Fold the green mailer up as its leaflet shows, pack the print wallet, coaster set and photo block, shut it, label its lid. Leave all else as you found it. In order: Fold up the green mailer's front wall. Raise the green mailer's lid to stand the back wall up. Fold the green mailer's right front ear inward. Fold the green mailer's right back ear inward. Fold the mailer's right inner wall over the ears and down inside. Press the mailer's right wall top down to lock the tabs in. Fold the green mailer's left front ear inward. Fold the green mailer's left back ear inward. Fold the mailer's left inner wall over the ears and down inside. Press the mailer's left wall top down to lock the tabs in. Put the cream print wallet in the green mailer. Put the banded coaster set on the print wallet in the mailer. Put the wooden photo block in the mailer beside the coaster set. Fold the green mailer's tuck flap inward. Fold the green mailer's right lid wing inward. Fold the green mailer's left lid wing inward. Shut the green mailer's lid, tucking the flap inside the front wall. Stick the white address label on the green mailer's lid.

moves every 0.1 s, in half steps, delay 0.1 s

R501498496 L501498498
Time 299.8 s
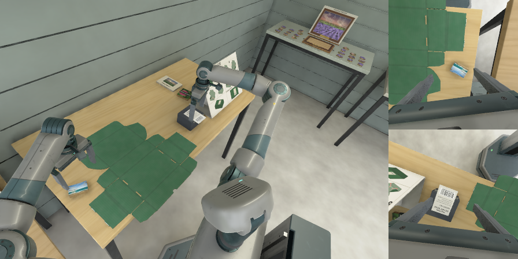C547 R532699462500600500457500410128e612634433 L414704357500600500457500410128e419647272

R501496496 L501496498
R501490496e495494502 L501490496e501494504
R501480498e497484503 L501482496e501484504
R503470499e497474503 L501470496e501474504
R503462497e497464503 L501462496e501466504
R501454496e497456503 L501454498e501458504
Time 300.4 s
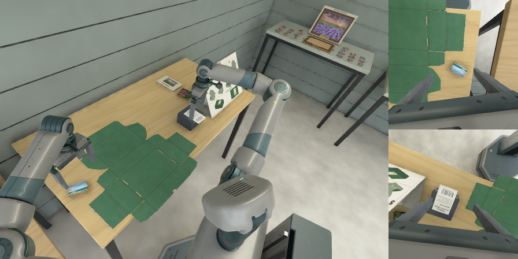C547 R532696462500600500457500410128e612629433 L414701357500600500457500410128e419643272

R501444496e495448502 L501446498e501450504
R501436498e495444502 L501438498e502446505
R501430498e494440500 L501432496e504442506
R501438496e496446501 L501438496e502448505
R501444496e496450501 L501442496e502450505
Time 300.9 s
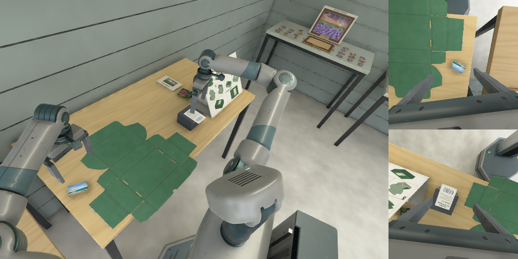C547 R532684462500600500457500410128e612619433 L414689357500600500457500410128e419633272

R501450496e497454503 L501450498e502454505
R501450498e495452502 L501450498e502454505
R501450498e497454503 L503452499e501456504
R501448498e497452503 L503448497e501454504
R501448496e497452503 L501450496e501452504
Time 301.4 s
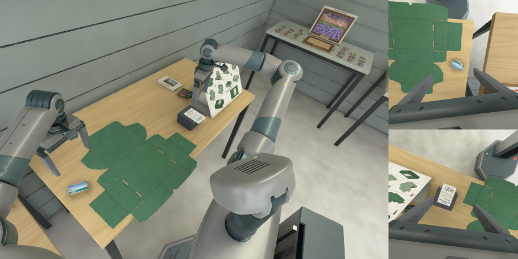C547 R532673462500600500457500410128e612608433 L414677357500600500457500410128e419621272

R501446496e497450503 L501448496e501450504
R501446496e495450502 L501446496e502450505
R501450496e495452502 L501450498e501454504
R501450496e495452502 L501448498e502454505
R501450496e497454503 L501450498e501454504
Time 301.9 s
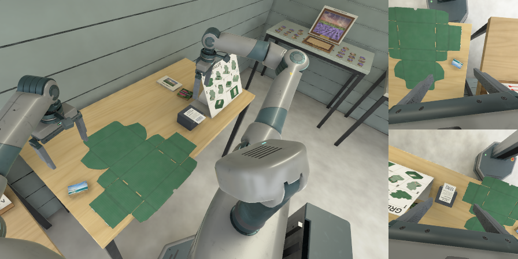C547 R532661462500600500457500410128e612596433 L414666357500600500457500410128e419610272

R501446498e495450502 L501446496e501452504
R503448497e497452503 L501450496e501452504
R503448497e495450502 L501448496e501452504
R501448496e495450502 L501448496e502452505
R501450496e495452502 L501450496e501454504
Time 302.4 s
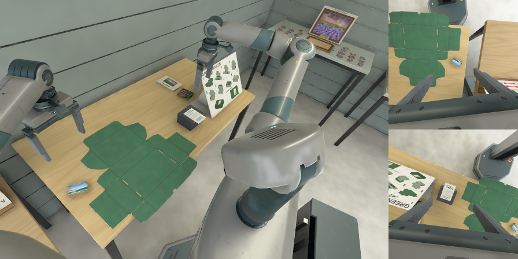C547 R532650462500600500457500410128e612585433 L414655357500600500457500410128e419598272

R501450496e495452502 L501450496e501454504
R501450496e497454503 L501450496e501454504
R501448496e495452502 L501448496e502452507
R501450496e495454502 L501450496e502454507
R501450496e495454502 L501452498e502456507
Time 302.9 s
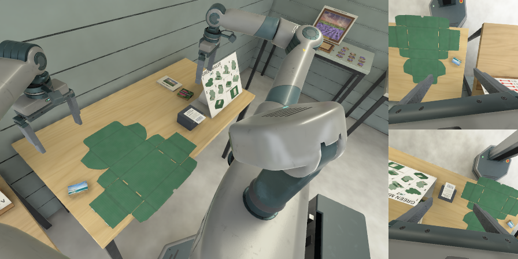C547 R532639462500600500457500410128e612574433 L414644357500600500457500410128e419587272

R501452496e494456504 L501454498e500458506
R503448499e495452502 L501450496e500454506
R503448497e495452502 L501448496e501452504
R501452496e495452502 L501452496e501454504
R501460496e496458505 L501460496e501458504
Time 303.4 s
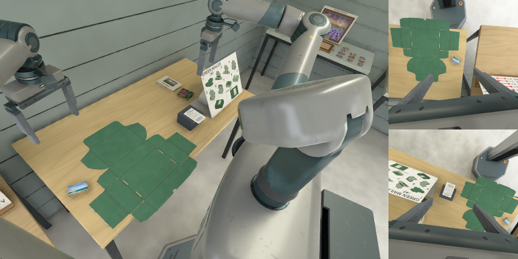C547 R532628462500600500457500410128e612563433 L414633357500600500457500410128e419576272

R501470496e496466505 L501470496e499468504
R501480496 L501480496
R501488496
hold
hold
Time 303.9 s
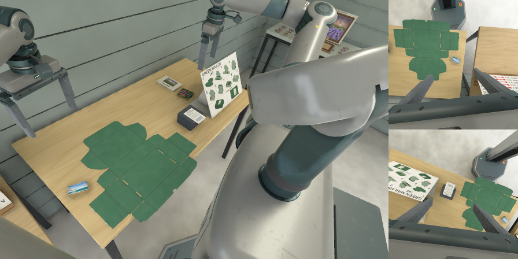C547 R532622462500600500457500410128e612556433 L414627357500600500457500410128e419570272

hold
hold
B499500495
B495501484
B491503468
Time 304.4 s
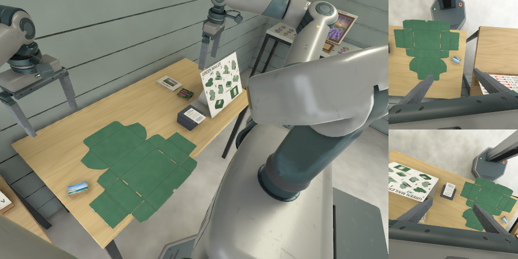C547 R534622462500600500456500410128e613556433 L415627358500600500456500410128e419570273

B487505454
B484506443
B482506435
B481507431
B481507432
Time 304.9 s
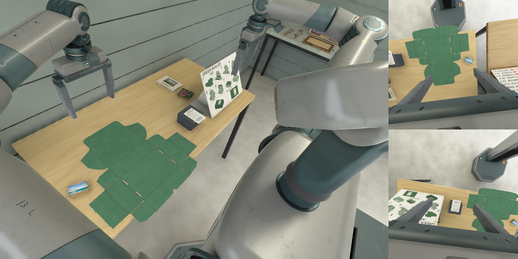C547 R577622457500600500439500421128e645556414 L439626379500600500439500421128e424570292

B482506436
B485505445
B488504457
B492503471
B497501486
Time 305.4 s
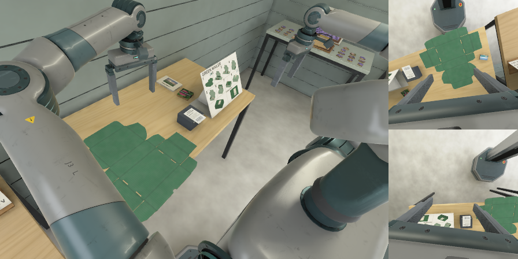C547 R618622443500600500424500435128e677556385 L467626395500600500424499435128e436570314

hold
hold
hold
hold
hold
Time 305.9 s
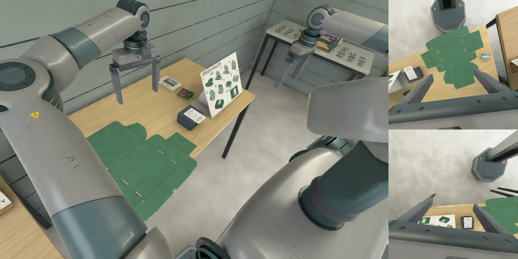C547 R619622442500600500423500436128e680556382 L468627396500600499423500436128e438570317

R492540493501508504500 L500518487505500498500
R479584495500516506493 L496540482508502494488
R470618494499522508500 L494560476511502493500
R468622495501524509492 L494562475512502491487
R469624493500526511500 L497562473512502491500
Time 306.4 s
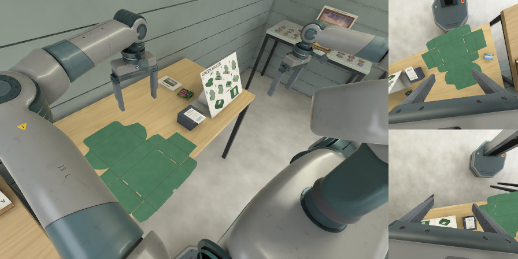C547 R616637442496600499417497444113e682562384 L468634393503600505423505437103e433574313

R472624490500526511492 L497560471512502491487
R472624490500524511500 L497562471512502491500e461548461
R471624492502524511492 L497562471512502491487e463546459
R469626493500524511500 L497562473512502491500e466546458
R467626490500526511492 L497564473512502491487
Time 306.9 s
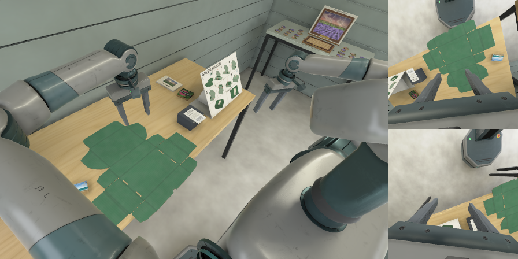C547 R609666441488599501408489461097e682575389 L467649388509599514423516439077e423585303

R462622487501526509500 L497564473512502491500
R455616482503526510492 L497562471512502491486
R442610473502524511500 L497562471513502492500
R428600464500524511492 L497562471513502492487
R414586455500524511500 L495562473512502491500
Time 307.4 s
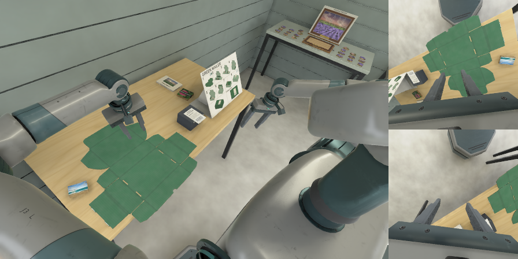C547 R599694437481598504404482480073e681594394 L467664382515596523423526442037e416596293

R406572448501526509492 L495562473512502491487
R398556440501526509500 L497562473512502491500e483548453
R392544438500526511493 L497562471513502492487
R389536435502524511500 L497562473513502492500
R389534435502524511492 L497564473512502491489
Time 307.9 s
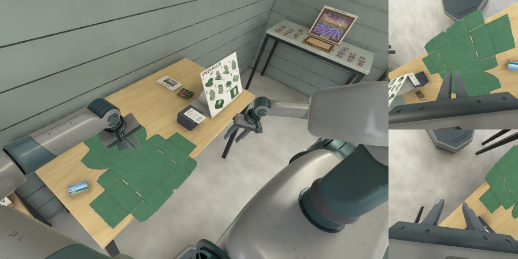C547 R577709425475596508403475500058e675623396 L466678377522592532424537446011e411608282

R388534433500524511500 L497562473512504491500
R389534435500526511500 L497562473512502491500
R390532433500526511500 L497562473513502492500
R392528428500526511500 L497562473513502492500
R394522422500524511500 L497562473513502492500e500542453
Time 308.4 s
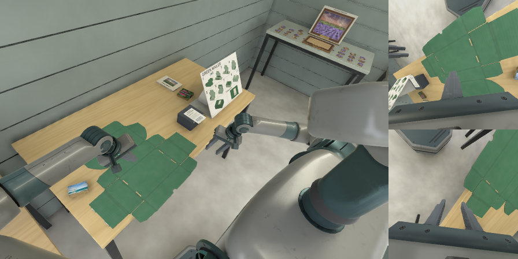C547 R552717410469594514407467519050e659653394 L465693372528587540426546451000e409620270

R399514415500524511500 L499562474513502494500
R410502406501524509500 L498562476511502493500
R422490398501524509500 L500564481512502491500
R435476390500524511500 L503564486512502491500
R445472385500524511500e412574437 L506564494513502492500
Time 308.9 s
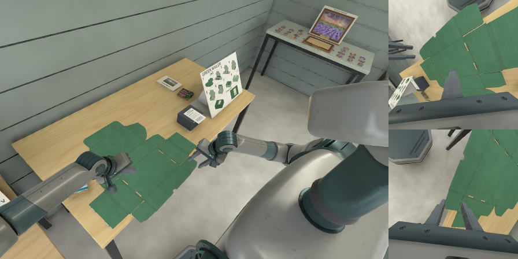C547 R531718390465592520415460536050e638677384 L465708367534581547428555457000e410630260

R448484388500524511500e415570427 L512556502513502494500
R447506398501524509500e421566419 L513552511510500495500
R450532421499522508500e440556419 L514544514508500494500
R456546444500518506500e460540433 L512536513508500496500
R473536469 L508522507505500498500
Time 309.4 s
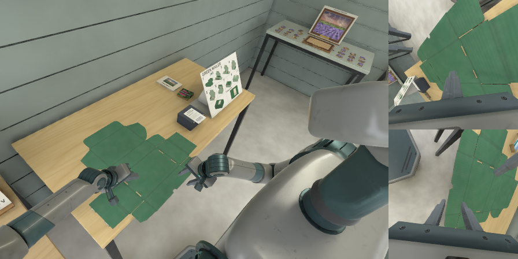C547 R519719368463589527427454550050e620693367 L467720368539575553431562463000e413639258

R490518486
L504500501
R503500499499500502500
hold
hold
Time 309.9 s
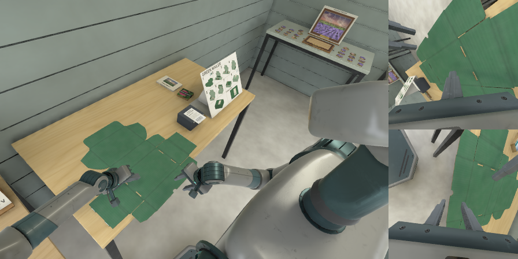C547 R516723365463588528429453553050e618696362 L468722369540574554431563464000e414642258

hold
hold
L503496499
R504498499 L504496499
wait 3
R488542511 L507524509
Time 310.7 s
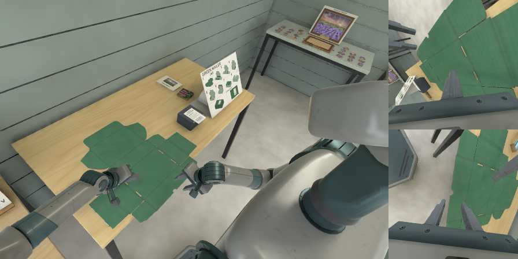C547 R517723365462588528429453553050e619696362 L468722369540574554431563464000e414642258

R475578523500500500506e503502497 L512550521
R466570530e490500503 L512560519
R466528530e476498513 L505548510
R473480522e468496518 L502526501
R483454513e467496520
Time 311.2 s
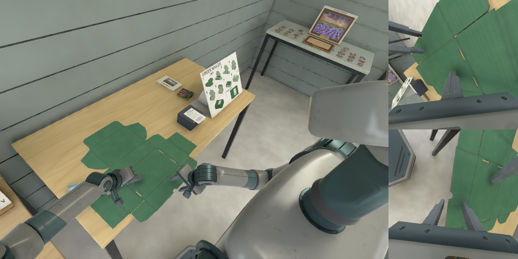C547 R511733370463588528429453553056e617696362 L469730373540574554431563465000e417646262

R483442513e463496521
R476440519e458494523
R465444526e451492525
R456452529e446492526
R453464532e447492524
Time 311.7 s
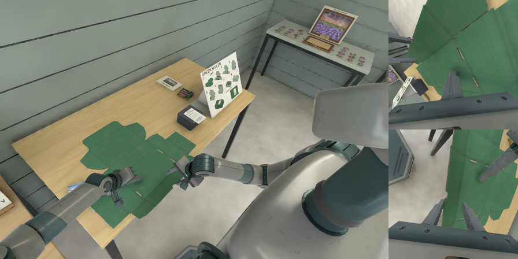C547 R507723373463589528428454553057e609695366 L469730373540573555431564465000e417647262

R454472533e452490521
R459478532501502503500e460490518
R462484529e465490515
R465492528e467492514
R464500530
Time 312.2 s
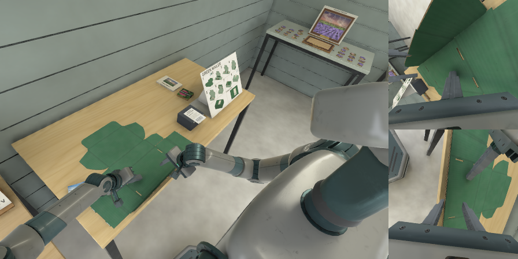C547 R498717379463589528429454553057e599692371 L469730373540573555432564465000e417647262

R464508530
R467512527
R479510518
R490504509
R508496494
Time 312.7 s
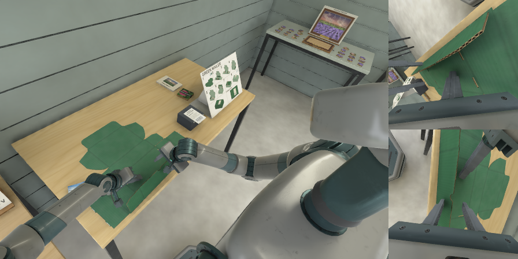C547 R491718384463589528429454553056e594691372 L469730373540573555432564465000e417647262

R525490483
R540492470
R551500463499500502482e545510486
R558514457e555510481
R557520459500500500477e558510480 L498514493497500501500
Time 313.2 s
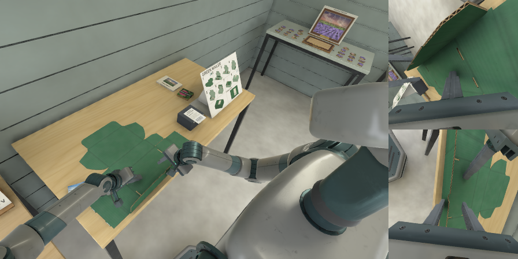C547 R497717380463589528429454553039e599693370 L469730373540573555432564465000e417647262

R544520467 L473496482505490493500
R528514480500500500484 L444474467512478485540
R512506489 L418452456518470479500
L417440458520470480500
L442456471514478484500e491486431
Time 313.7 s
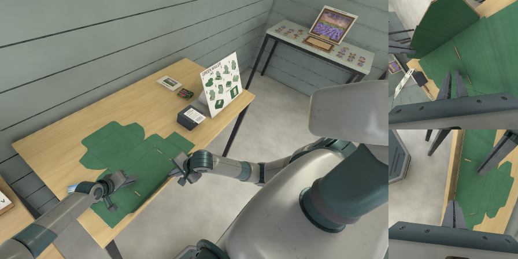C547 R505720374462588529429452552003e608694367 L461726369539566563441571462028e415646251

hold
hold
hold
L503498499
hold
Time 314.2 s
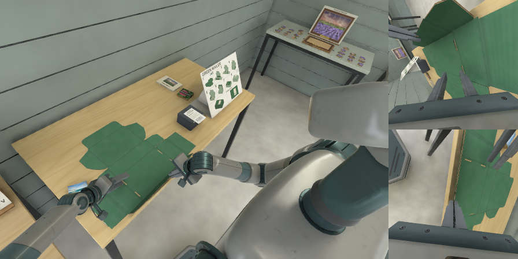C547 R505720374462588529430452552002e608695367 L454721365538560571450578462040e414644242

hold
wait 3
L504498501
L506498502
hold
hold
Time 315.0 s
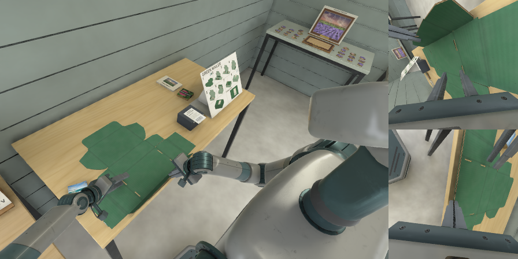C547 R505720374462588529430452552002e608695367 L454721365538559571450578462040e414644242

hold
L469474515503490497500
R504504499 L434450532505478491519
R507492511494502500500 L404430544507470486500
R509478522490502503500 L394428547508468484538
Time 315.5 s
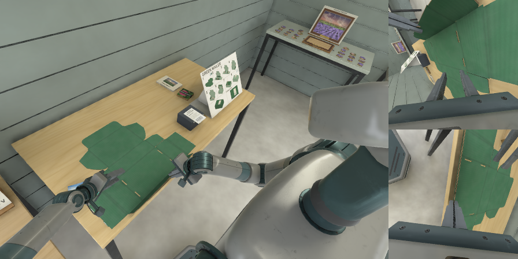C547 R505720374462588529429452552002e608695367 L447716369534557575456580459057e414643241

R510466531489504507500 L387442549508466484500
R509460533490504509500 L383466550507464486520
R509460533491504507500 L383502550507464486500
R508462531491502507500e511482529 L387532549509466486500e534564535
R508474520 L418554564507472487500
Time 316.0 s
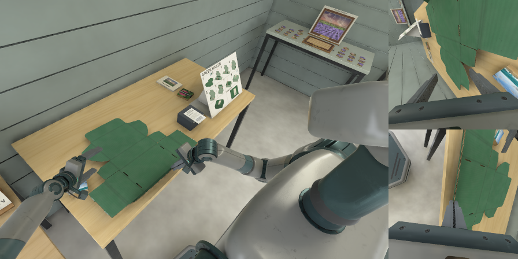C547 R507713381458588522433454558002e610692371 L420708380519549585478587455100e414644242

R505488510497502503500 L453560583508478490500
L493540591513486494500
R502498501 L512520585520492497500
L521504578526496499500
R501500496 L523500574530498498500
